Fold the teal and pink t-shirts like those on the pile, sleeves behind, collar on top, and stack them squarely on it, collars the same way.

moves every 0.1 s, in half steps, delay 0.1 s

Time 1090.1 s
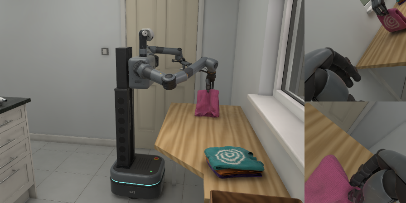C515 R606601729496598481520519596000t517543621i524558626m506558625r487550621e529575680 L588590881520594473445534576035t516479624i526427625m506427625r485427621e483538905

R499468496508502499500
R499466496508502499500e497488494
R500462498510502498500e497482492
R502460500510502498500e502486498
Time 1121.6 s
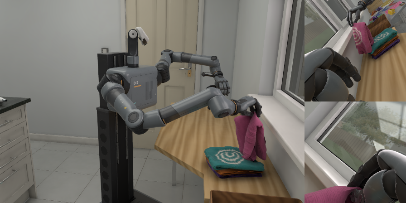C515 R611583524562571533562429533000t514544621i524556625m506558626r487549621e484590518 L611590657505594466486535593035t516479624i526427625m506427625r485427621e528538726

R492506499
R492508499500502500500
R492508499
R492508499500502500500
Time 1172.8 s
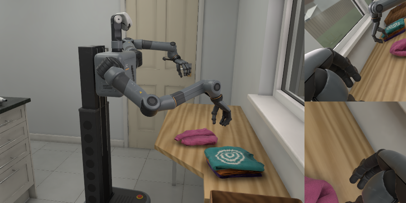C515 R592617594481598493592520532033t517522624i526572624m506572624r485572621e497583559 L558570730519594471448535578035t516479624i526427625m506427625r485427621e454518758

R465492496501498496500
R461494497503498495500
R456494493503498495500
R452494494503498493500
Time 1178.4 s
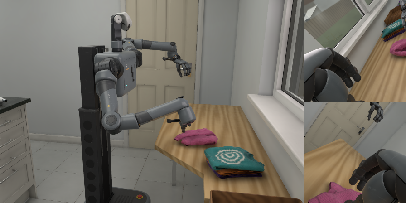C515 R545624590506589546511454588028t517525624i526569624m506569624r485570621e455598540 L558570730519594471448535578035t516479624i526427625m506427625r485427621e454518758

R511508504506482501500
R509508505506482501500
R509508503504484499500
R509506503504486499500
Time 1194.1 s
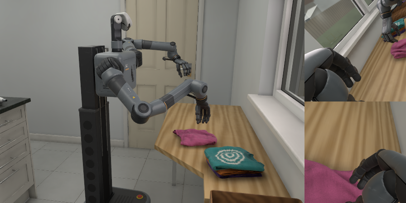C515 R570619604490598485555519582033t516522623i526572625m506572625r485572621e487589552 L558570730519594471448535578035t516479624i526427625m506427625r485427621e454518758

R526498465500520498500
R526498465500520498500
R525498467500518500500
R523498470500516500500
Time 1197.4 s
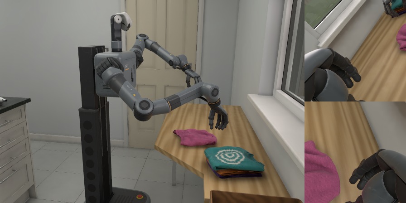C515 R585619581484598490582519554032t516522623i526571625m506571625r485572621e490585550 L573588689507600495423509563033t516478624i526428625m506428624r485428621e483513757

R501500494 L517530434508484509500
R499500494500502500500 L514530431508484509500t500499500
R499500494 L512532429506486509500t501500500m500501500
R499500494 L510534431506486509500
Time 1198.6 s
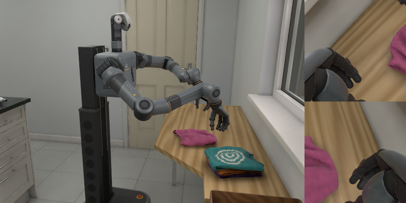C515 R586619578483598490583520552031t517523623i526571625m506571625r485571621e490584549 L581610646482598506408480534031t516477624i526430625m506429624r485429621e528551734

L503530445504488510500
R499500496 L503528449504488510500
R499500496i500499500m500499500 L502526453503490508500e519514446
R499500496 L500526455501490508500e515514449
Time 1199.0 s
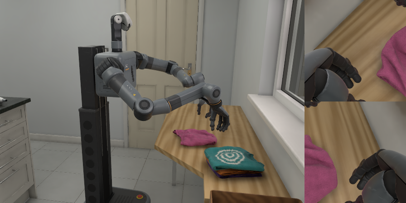C515 R586619577483598490583520552031t517523623i526571625m506571625r485571621e490584549 L582617634473596507407472524031t516477624i526430625m506429624r485429621e535558721

R499500496 L501524457501490506500e512514453
R499500496498502502500 L499524462501492506500
L500520465501492506500
R500500500500500500500 L500518467501494506500t500499500
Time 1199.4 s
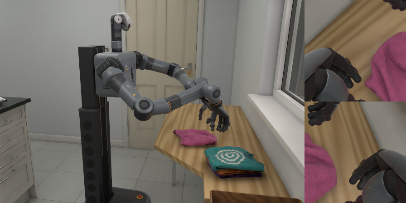C515 R586619576482598489584521551030t517523623i526570625m506570625r485571621e490584548 L582622624467594506407467517031t516477624i526430625m506429624r485429621e538561710

R500500498 L499516472501494506500m500501500
L498512476501494504500
L498508486
R500500500
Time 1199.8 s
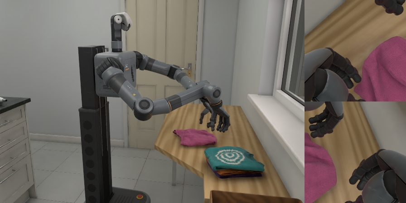C515 R586619576482598489584521551030t517523623i526570625m506570625r485571621e490584548 L582626618463593505408463513030t517477624i526430625m506430624r485429621e539563702

hold
hold
hold
hold
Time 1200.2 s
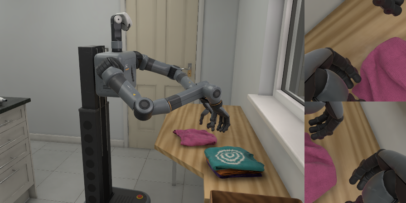C515 R586620576482598489584521551030t517523623i526570625m506570625r485571621e490584548 L582626618463593505408463512030t517476624i526430625m506430624r485429621e539563702

L502500502500498500500
L507504503500496500500
L509506505500494500500
L507508503500494500500
L507508503500492500500
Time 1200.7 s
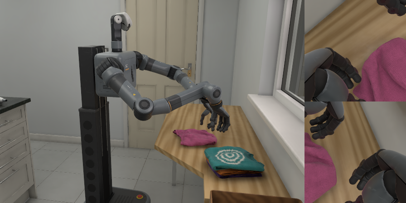C515 R586620576482598489584521551030t517523623i526570625m506570625r485571621e490584548 L583627618463593504408463510030t517476624i526430625m506430624r485429621e539563702

L507508505500492500500
L507508505500494500500
L505508503500496500500
L505510503500496500500
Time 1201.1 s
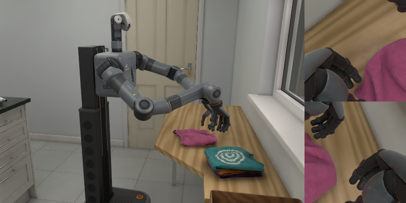C515 R586620576482598489584521551030t517523623i526570625m506570625r485571621e490584548 L585629619463593502407463505030t517476624i526430625m506430624r485429621e539564701

L505510503500496500500
L504510501500496500500
L502510502
L502510502
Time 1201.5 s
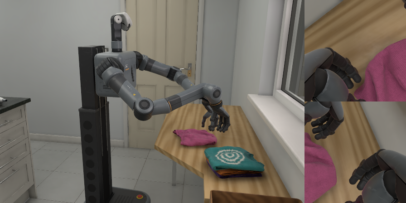C515 R586620576482598489584521551030t517523623i526570625m506570625r485571621e490584548 L586631620462593501407462502030t517476624i526430625m506430624r485429621e539565701

L502510502500498500500
L500512502
L500512500
L500510500
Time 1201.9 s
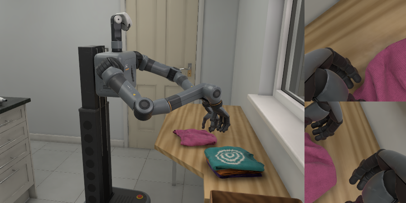C515 R586620576482598489584521551030t517523623i526570625m506570625r485571621e490584548 L586634620462593500407462501030t517476624i526430625m506430624r485429621e538566700

L500510500
L500510500
L500510500
L500510502
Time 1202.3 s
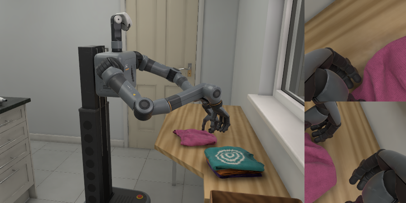C515 R586620576482598489584521551030t517523623i526570625m506570625r485571621e490584548 L586636620462593500407462501030t517476624i526430625m506430624r485429621e538567700

L500512502
L500512500
L500512500
L500510500
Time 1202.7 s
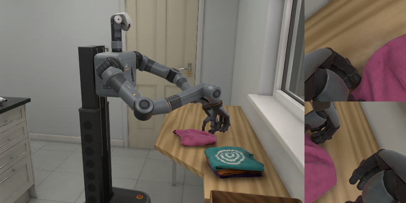C515 R586620576482598489584521551030t517523623i526570625m506570625r485571621e490584548 L586638620462593500407462501030t517476624i526430625m506430624r485429621e537569699

L500510500e501498496
L500510500
hold
hold
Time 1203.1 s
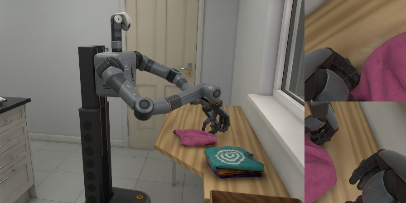C515 R586619576482598489584521551030t517523623i526570625m506570625r485571621e490584548 L586641620462593500407462501030t517476624i526430625m506430624r485429621e537569699

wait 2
L498502500
hold
L498504500
hold
L496504501
hold
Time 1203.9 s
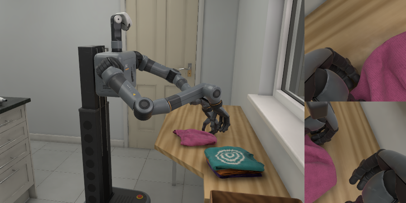C515 R586620576482598489584521551030t517523623i526570625m506570625r485571621e490584548 L586641620463593500407463501029t517476624i526430624m506430624r485429621e537569699

L498506500
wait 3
Li500498501
hold
hold
Li500497501
hold
hold
L496506501t500498500i500501500r500504500
L494506501t501490498i500505499m500502499r501507500
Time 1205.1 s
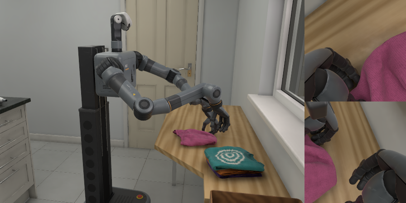C515 R586619576482598489584521551030t517523623i526570625m506570625r485571621e490584548 L586641620463593500407463501029t517476624i525431625m506430624r485429621e537569699

Lt502480495i499511497m500505499
L494504501t503469488i499517494m500509497r500505500
L494500499t504467485i498519493m500511497r500503500
L494500499t503476488i499516494m500510497r500503500
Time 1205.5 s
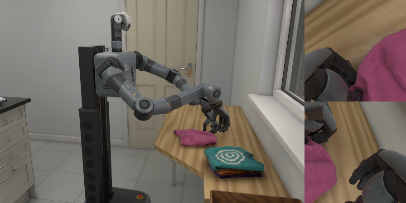C515 R586620576482598489584521551030t517523623i526570625m506570625r485571621e490584548 L585642620463593500407463501002t518458619i525441622m506436623r486437621e537569699

L494502501t504478489r500503500
L494504501t504477488i499518493m500508497r500504500
L494504501t504476487i498519492m500509497r500504500
L494504499t504476487i498520492
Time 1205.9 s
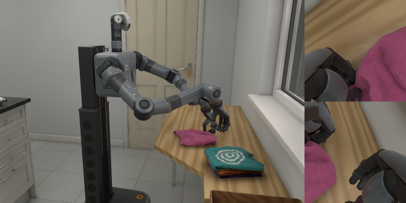C515 R586619576482598489584521551030t517523623i526570625m506570625r485571621e490584548 L584642620463593500407463501000t518456619i525440623m506439623r486441621e537570700

L494502501t504475487m500510497r500502500
L494502501i498521492r500502500
L494504501t504474486m500511496r500502500
L494504501i498522491r500502500
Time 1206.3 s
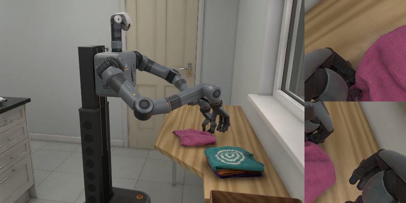C515 R586620576482598489584521551030t517523623i526570625m506570625r485571621e490584548 L583642620463593500407463501000t518456620i525441624m506439624r487443621e537570700

Lt504473485m500511496r500502500
L498504500i498522490m500511495
L498504500t505472484i498523490
Lm500512495r500501500
hold
L498504500t505471484
Lr500501500
Lt505470484
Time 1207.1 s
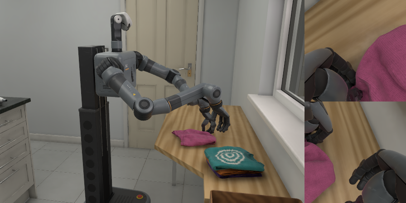C515 R586619576482598489584521551030t517523623i526570625m506570625r485571621e490584548 L583642620463593500407463501000t517457620i525442624m506441624r487447621e537570700

Li498523490m500512495
L498506500i498524489r500501500
Lt505470483m500513494
L498504500r500501500
R503502504 L500502502500504498500t505469483
R503504506498502502500 L503498504501506494500
R501506508498504502500 L503496506501508492500
R502506510 L505494507501510492500i498525489m500513494
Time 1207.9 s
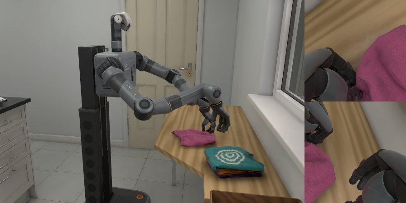C515 R586620576481598489584521550030t517523623i526570625m506570625r485571621e491584549 L583642620465593501407465503000t518457621i525441625m506441625r487448621e537570701

R502508512498502502500 L507492507498512490500t505469482r500501500
R502510514498504502500 L507490507498514488500
R502510514498504502500 L510492510498514488500i498526488m500514494
R502510514498504502500 L510494508498514488500
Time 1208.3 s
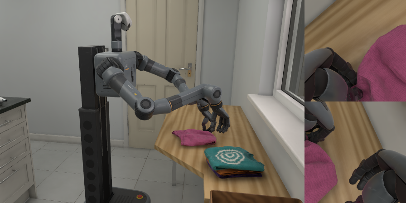C515 R586622579480597489585523548030t517523623i526570625m506570625r485571621e492584551 L584640622472596504405472512000t518457621i525441625m506441625r487449621e536569705

R502510514498504502500 L508496509498516488500t505468482
R503512516499504504500 L508498509496516489500r500501500
R503510516499504504500 L510498510496516489500
R502510514498504502500 L510498510496516489500m500514493
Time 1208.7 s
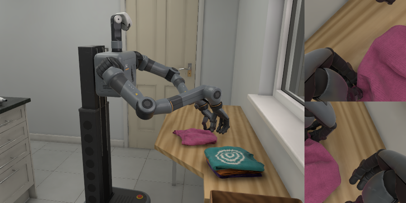C515 R587624582477597488585526545030t517523623i526570625m506570625r485571621e493584553 L586639624481598505405480523000t518457621i525441625m506441625r487449621e536568709

R502508512498504502500 L510498510496514490500i498527487
R502508512 L508498509497514492500t505468481
R502508512498502502500 L508498509497514492500
R502508510 L505500507497512492500
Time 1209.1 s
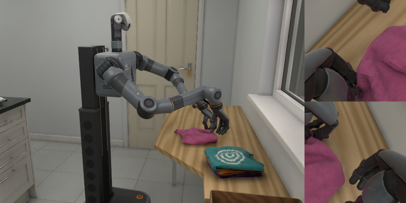C515 R587626585475596488586528543030t517523623i526570625m506570625r485571621e495584555 L589639626489599505407488534000t518457621i525441626m506441625r487450621e535568713

R501506508500502500500 L505500505497508494500
R501504504500502500500 L505498505497506496500
hold
L500500500
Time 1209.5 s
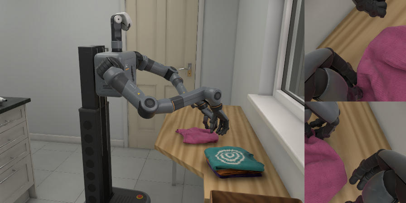C515 R588627586474596488586529541030t517523623i526570625m506570625r485571621e495584557 L590639627494600503409493541000t518457621i525441626m506441625r487450621e534567716

hold
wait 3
R502500502500502500500
R505500505498504502500
R506500509498506502500
